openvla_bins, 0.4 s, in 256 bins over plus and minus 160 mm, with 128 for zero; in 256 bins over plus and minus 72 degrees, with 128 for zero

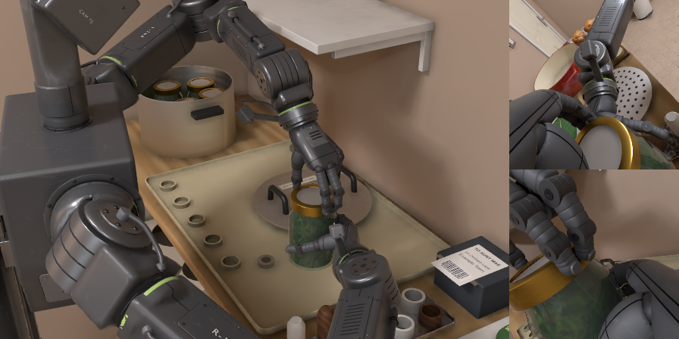R 93 105 1127, -73 -4 68, 64 -38 66, 81, tips 13 -17 100, 18 95 100, 4 96 102, -11 96 99, -23 94 81. L 93 44 1087, 3 87 49, -58 -39 72, 67, tips 12 1 105, 20 -79 105, 5 -79 106, -9 -36 47, -18 -35 42. Base. Camera 832, -3 -87 -49

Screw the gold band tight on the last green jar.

128 126 127 130 155 144 255 128 128 128 128 128 128 128 128 128 128 128 128 128 128 128 129 128 128 126 89 106 167 128 128 128 128 128 128 128 128 128 128 128 128 128 128 128 128 128 128
